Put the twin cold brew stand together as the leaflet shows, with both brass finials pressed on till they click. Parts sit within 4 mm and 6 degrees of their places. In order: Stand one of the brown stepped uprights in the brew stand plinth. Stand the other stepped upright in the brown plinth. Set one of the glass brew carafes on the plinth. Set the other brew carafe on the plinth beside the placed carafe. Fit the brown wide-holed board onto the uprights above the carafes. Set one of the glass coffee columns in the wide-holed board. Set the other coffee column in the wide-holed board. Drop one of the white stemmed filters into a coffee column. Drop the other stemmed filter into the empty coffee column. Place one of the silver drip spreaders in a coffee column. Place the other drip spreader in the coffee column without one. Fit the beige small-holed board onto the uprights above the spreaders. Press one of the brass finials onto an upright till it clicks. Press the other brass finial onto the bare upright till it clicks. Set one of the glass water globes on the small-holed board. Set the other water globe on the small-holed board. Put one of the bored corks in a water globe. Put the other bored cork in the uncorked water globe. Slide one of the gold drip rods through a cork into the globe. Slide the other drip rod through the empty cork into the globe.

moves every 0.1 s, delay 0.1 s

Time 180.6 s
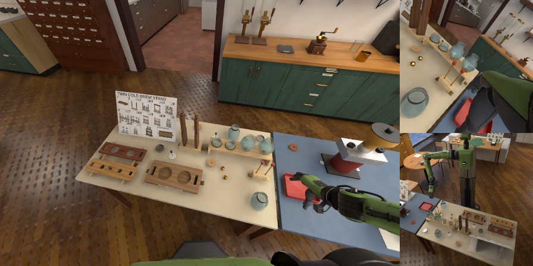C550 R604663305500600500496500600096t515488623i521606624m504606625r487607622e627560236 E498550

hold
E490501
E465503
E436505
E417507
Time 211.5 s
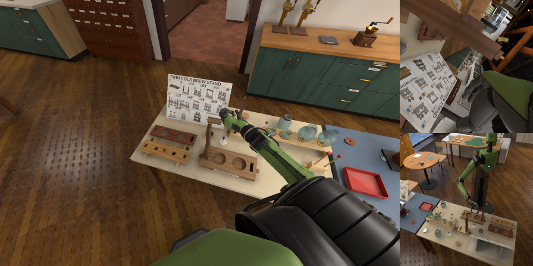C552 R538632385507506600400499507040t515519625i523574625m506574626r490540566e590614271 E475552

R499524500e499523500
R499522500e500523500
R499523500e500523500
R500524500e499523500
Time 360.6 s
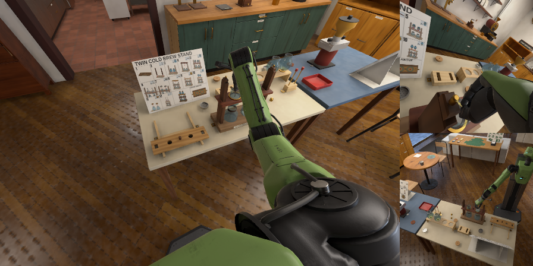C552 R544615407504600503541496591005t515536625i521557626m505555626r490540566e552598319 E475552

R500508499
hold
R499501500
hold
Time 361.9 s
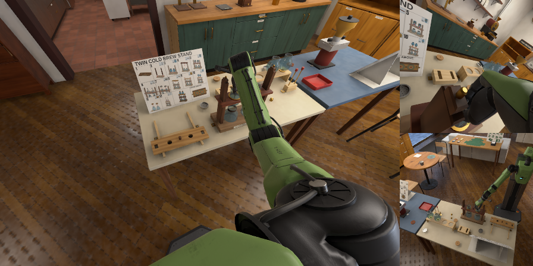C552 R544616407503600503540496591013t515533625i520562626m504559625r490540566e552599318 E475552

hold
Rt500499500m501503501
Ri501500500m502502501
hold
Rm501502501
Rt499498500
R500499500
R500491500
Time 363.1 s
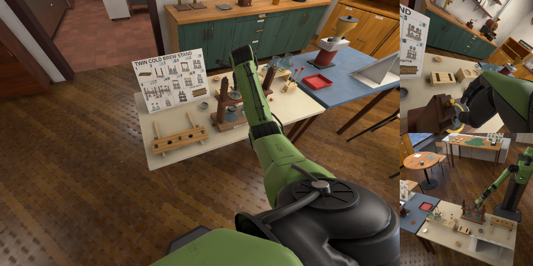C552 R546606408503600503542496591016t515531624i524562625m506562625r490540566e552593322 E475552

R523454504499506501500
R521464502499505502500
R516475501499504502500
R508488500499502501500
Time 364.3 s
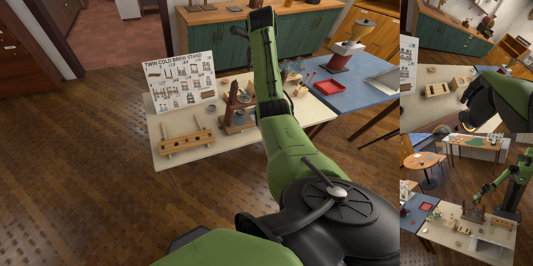C552 R555587410500600501550499587015t515532624i524562625m506562625r490540566e550581332 E475552

B535502550
B523501533
R503497496
R504497496
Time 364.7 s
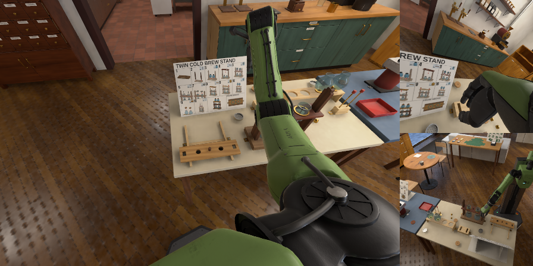C552 R555588409501600500550499587015t515532624i524562625m506562625r490540566e555581327 E475552

hold
hold
hold
hold
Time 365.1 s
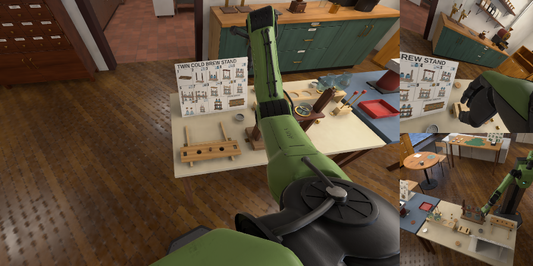C552 R555587409501600501550499587015t515532624i524562625m506562625r490540566e554581328 E475552

hold
R501511502t500497500i500503500m500503500
R500524506t500489500i500511500m500511500
R500540510500500500500t500481500i500519500m500519500
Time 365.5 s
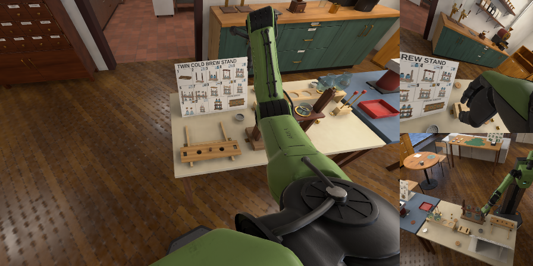C552 R555590410501600501550499587018t515531624i524563625m506563625r490540566e554583327 E475552

R501551511500501500500t500475500i500524500m500524500
R501558508t500479500i500520500m500520500
R502560506
R503560503
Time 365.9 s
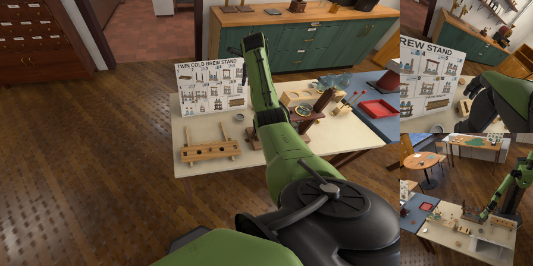C552 R556612414501600500551499586070t515504624i524590625m506590625r490540566e554591323 E475552

R504561500
R504561497
R504560494
R504557492500500501500
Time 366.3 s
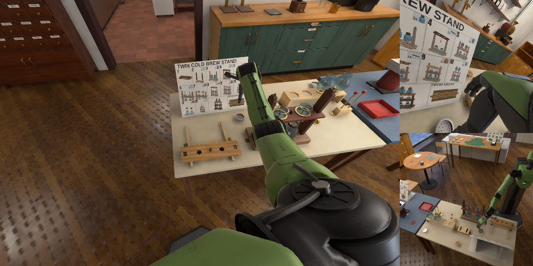C552 R558637414501600500551500586076t515501624i524592625m506592625r490540566e554599318 E475552

R505551491500499501500
R504539493
R502527495500499500500
R500513498500499500500
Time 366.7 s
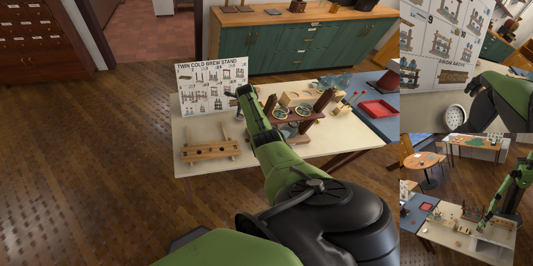C552 R559657410500600500550500587076t515501624i524592625m506592625r490540566e554603315 E475552

R500504499
hold
hold
hold
R500508500500499500500
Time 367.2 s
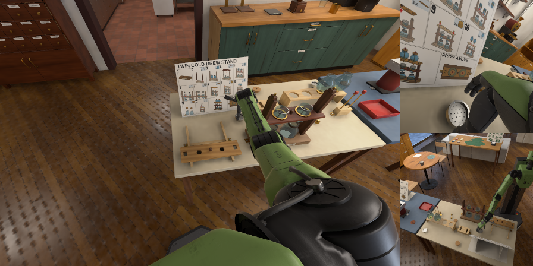C552 R559659410500600500549500587076t515501624i524592625m506592625r490540566e554603315 E475552

R500516499500497500500
R500518499500497500500
R500514500501498500500
R500508500
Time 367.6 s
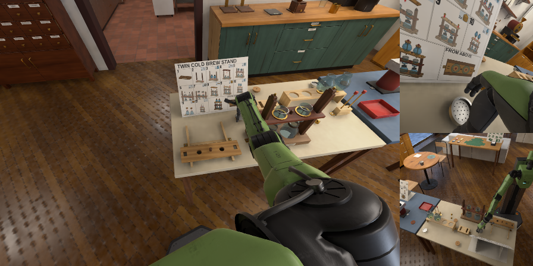C552 R560665410500600500547500588076t515501624i524592625m506592625r490540566e552603315 E475552

R500503500500499500500
hold
hold
Rt500505500i500495500m500496500
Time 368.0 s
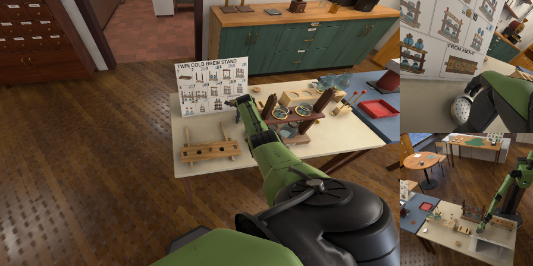C552 R560666410500600500546500589076t515501624i524592625m506592625r490540566e552603315 E475552

Rt500506500m500495500
Rt500506500i500494500m500495500
Rt500505500i500495500m500495500
Rt500505500i500495500m500495500
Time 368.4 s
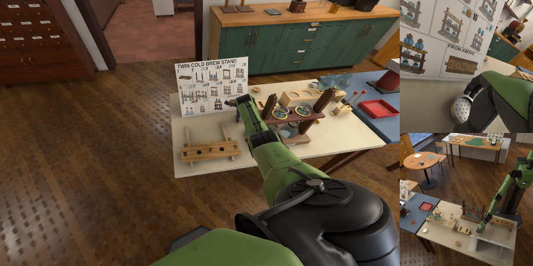C552 R560666410500600500546500589063t515508624i524585625m506586625r490540566e552603315 E475552

Rt500505500i500495500m500495500
Rt500505500i500495500m500495500
Rt500504500i500495500m500495500
Rt500499500i500499500m500495500
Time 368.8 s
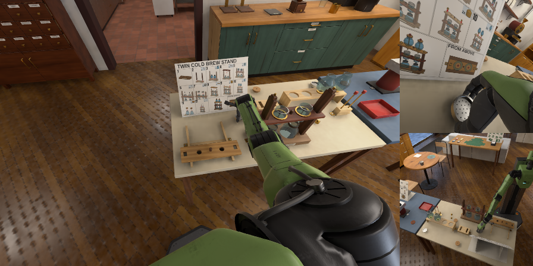C552 R560666410500600500546500589053t515512624i524580625m506580625r490540566e552603315 E475552

Rt500503500i500499500m500499500
Rt501509500i500497500m500499500r500500498
Rt501515499i499494500m500497499r500500497
Rm500495499
Rt501513498i499492499m500493499r500500497
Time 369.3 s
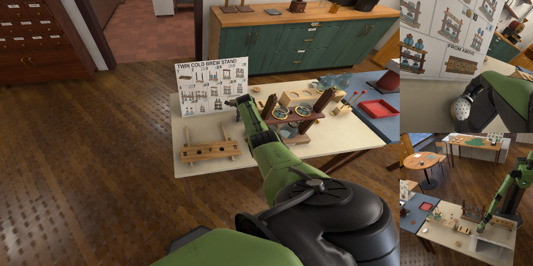C552 R560666410500600500546500589052t515514625i524580626m506580625r490540563e552603315 E475552

Rr500500497
hold
Rt500514498r500500497
R500498499
R500491500500501500500
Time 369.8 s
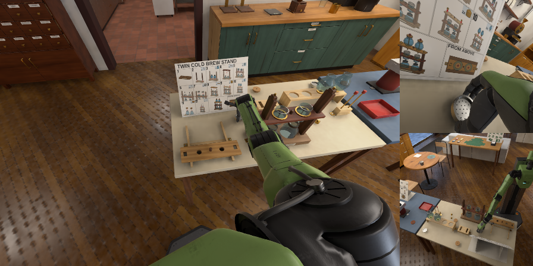C552 R560666410500600500546500589051t515513624i524579625m506580625r490540560e552603315 E475552

R500481502500503500500r500501498
R502467506500504500500
R505456510500504499500
R509446514500503499500r500501499
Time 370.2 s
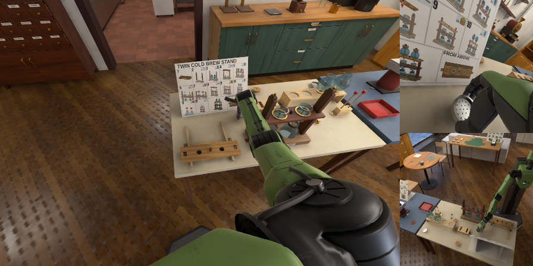C552 R560656411500600500549500587051t514513624i524579625m506580625r490541557e554601316 E475552

R511440514501503499500
R513437512501503499500
R513437509500503500500t502514498r500501499
R514435507499503500500
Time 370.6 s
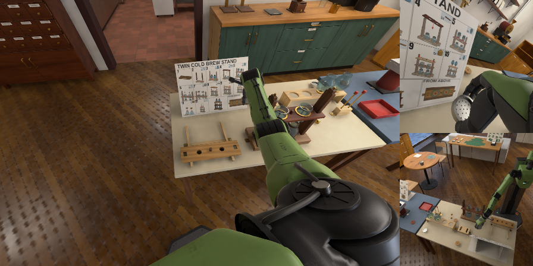C552 R566628417502600501554498584051t514514624i524579625m506580625r490542556e556591323 E475552

R515436503499503500500
R516439500500503501500
R515444497500503501500
R512457495500503501500
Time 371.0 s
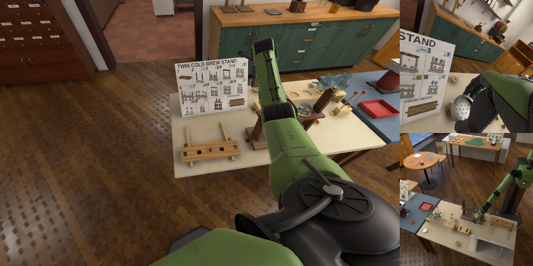C552 R571606418501600500557499582051t515514624i524579625m506580625r490543556e559579328 E475552

R508470496
R504485498
hold
hold
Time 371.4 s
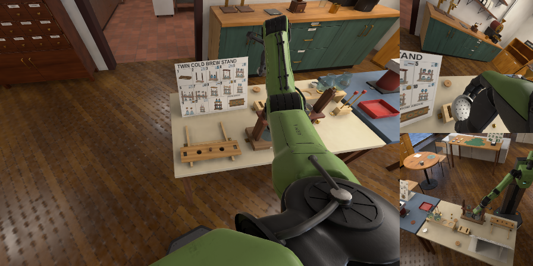C552 R574595417500600500559500581051t515514624i524579625m506580625r490543556e560575328 E475552

hold
hold
B496500498
B486500494
Rt500513498 B471500488
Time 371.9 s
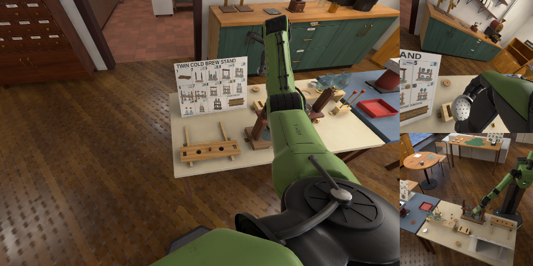C552 R574595417501600500559500581051t515514624i524579625m506580625r490543556e561575327 E475552

B457500485
B446500481
B441501477
R500498499 B441501475
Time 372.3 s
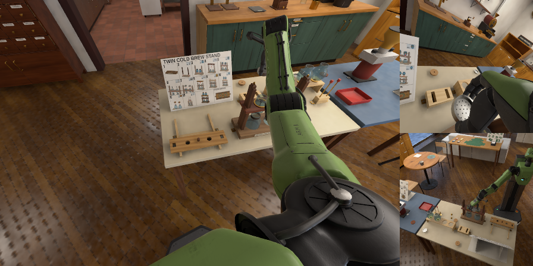C552 R574595417500600500559500581051t515513624i524579625m506580625r490543556e560576329 E475552

B445500478
B454500482
R497501501 B467500485
B483500491
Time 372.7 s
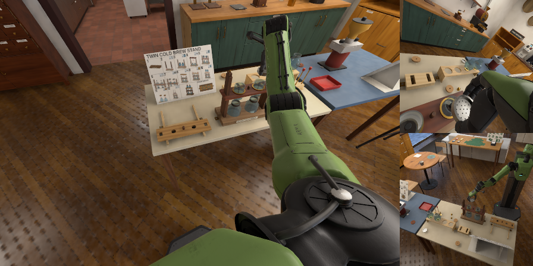C552 R574594417500600501559499581051t514513624i524579625m506580625r490543556e559576330 E475552

R497502503499500500500
hold
hold
hold
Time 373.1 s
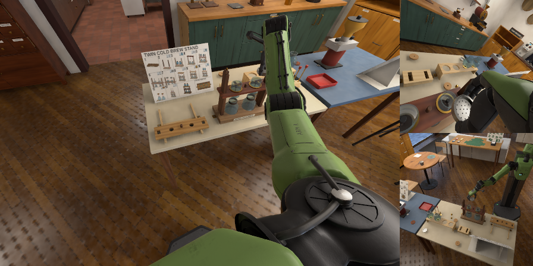C552 R574595417500600500559500581051t514513624i524579625m506580625r490543556e560575328 E475552

hold
hold
hold
hold
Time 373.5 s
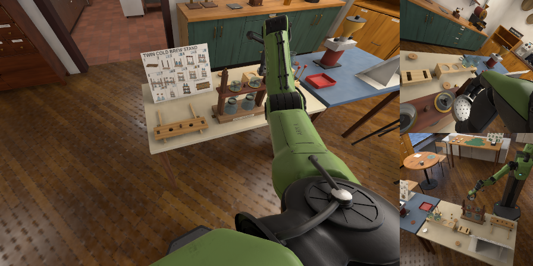C552 R574595417500600500559500581051t514513624i524579625m506580625r490543556e560575328 E475552

hold
R499500500t502514499m500493498
R491503502500497500500
R481506505500495500500
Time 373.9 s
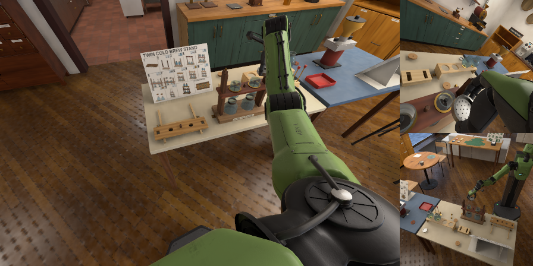C552 R573595417500600500558500582051t515513624i524579625m506579625r490543556e559575329 E475552

R469510507500491500500
R462514509500489500500
R458517509500488500500
R459518508500489500500
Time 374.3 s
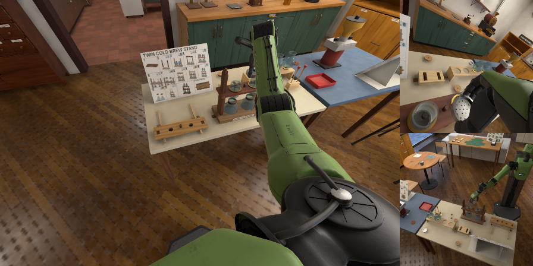C552 R558601421500600500545500589051t515513624i524579625m506579625r490543556e552578329 E475552

R467517505500491500500
R476515503500494500500
R486514502
R491512502501498501500
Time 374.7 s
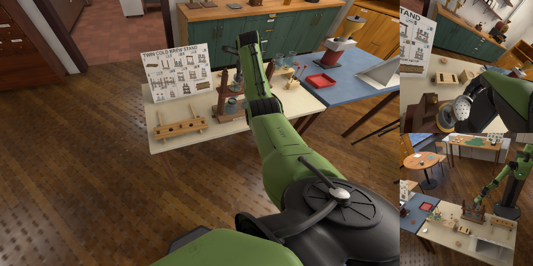C552 R547609422500600500536500593051t515513624i524579625m506579625r490543556e546581329 E475552

R496507501
R498502500500500500500
hold
Rt500514499m500494499
R500500500
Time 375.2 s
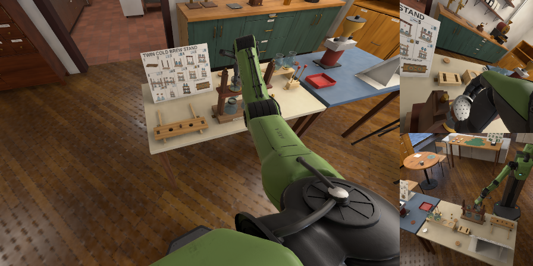C552 R546610422500600500536500593051t515513624i524579625m506579625r490543556e546582329 E475552

R500504500
R500507500500501501500
R500509500
R500508500
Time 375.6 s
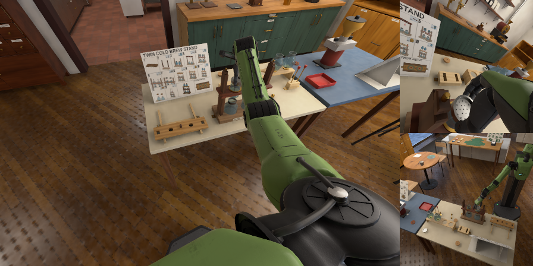C552 R546612422499600500537500593051t515513625i524579625m506579625r490543556e546583328 E475552

R500506499500500500500
hold
hold
Rt500507500i500497500m500497500
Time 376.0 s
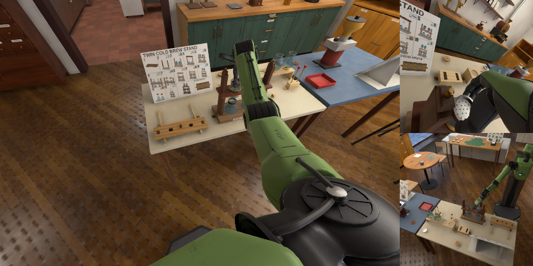C552 R547614422499600500537500593053t515512625i524580625m506580625r490543556e546584328 E475552

Rt501500500i500499500m500499500
Rt500499500i500502500m500502500
Rt500497500i500503500m500503500
Rt500497500i500504500m500504500
Rt500493500i500508500m500507500r500499502
Rt500491500i500510500m500510500r500499505
Rr500499505
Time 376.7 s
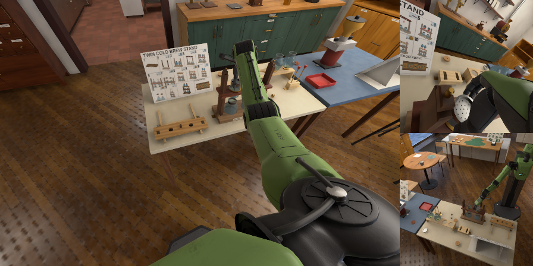C552 R547614422499600500537500593068t515505625i524588626m506588625r490542558e546584328 E475552

Rr500499506
Rr500499505
Rr500499504
hold
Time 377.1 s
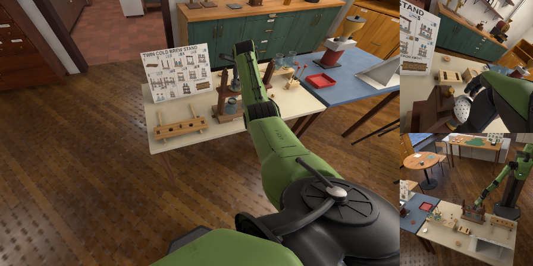C552 R547614422499600500537500593076t515501625i524592625m506592625r490540565e546584328 E475552

hold
Rr500500501
R500495500
R500487500
R500476498
R500468494499501500500
